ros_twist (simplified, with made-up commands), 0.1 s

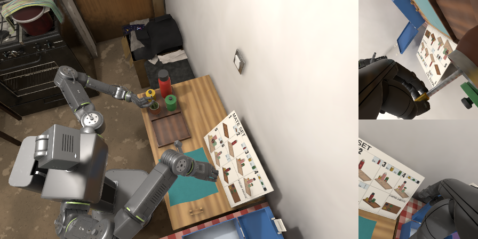R 567 -15 415, 0 0 -100, 100 0 0, 81, tips 13 -10 103, 18 89 104, 3 90 105, -11 90 102, -24 88 86. L 296 454 170, 95 31 -1, -31 95 -4, 7, tips 13 -28 104, 21 -47 106, 5 -49 105, -8 -35 47, -18 -35 43. Base. Camera 521 -228 1300, -5 44 -90, 100 3 -4

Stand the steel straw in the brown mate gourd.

right_twist: {linear: {x: 0.000, y: 0.000, z: 0.000}, angular: {x: 0.00, y: 0.00, z: 0.00}}
right_gripper: {position: 0.081}
right_thumb: {thumb_x: 0.000, thumb_y: 0.000, thumb_z: 0.000}
right_index: {index_x: 0.000, index_y: 0.000, index_z: 0.000}
right_middle: {middle_x: 0.000, middle_y: 0.000, middle_z: 0.000}
right_ring: {ring_x: 0.000, ring_y: 0.000, ring_z: 0.000}
right_little: {little_x: 0.000, little_y: 0.000, little_z: 0.000}
left_twist: {linear: {x: 0.002, y: -0.001, z: -0.041}, angular: {x: 0.00, y: 0.00, z: 0.00}}
left_gripper: {position: 0.000}
left_thumb: {thumb_x: 0.000, thumb_y: 0.000, thumb_z: 0.000}
left_index: {index_x: 0.000, index_y: 0.000, index_z: 0.000}
left_middle: {middle_x: 0.000, middle_y: 0.000, middle_z: 0.000}
left_ring: {ring_x: 0.000, ring_y: 0.000, ring_z: 0.000}
left_little: {little_x: 0.000, little_y: 0.000, little_z: 0.000}
cmd_vel: {linear: {x: 0.000, y: 0.000}, angular: {z: 0.00}}
